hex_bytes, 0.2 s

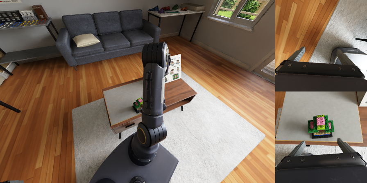R 67 675 387, -27 83 48, 87 0 49, 110. L -625 647 -106, 0 100 0, 66 0 75, 110. Base. Head -49 50. Camera 1244, 0 77 64, 100 0 0

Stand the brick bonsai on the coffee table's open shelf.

7828138BF7EF9C37F0000800800800800800800000800800800800800
